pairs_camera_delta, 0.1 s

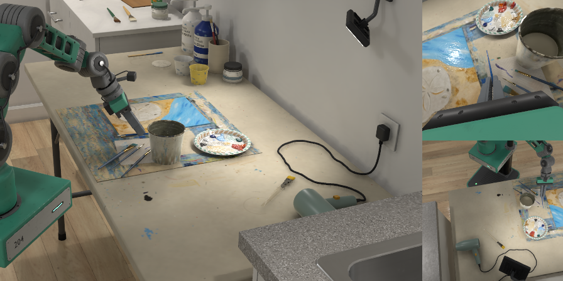R -219 -32 2159, 48 72 51, 24 45 -86, 6. Camera 994, 4 -89 -45

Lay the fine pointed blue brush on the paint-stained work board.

position x=+0 y=+7 z=+3 grip=+15
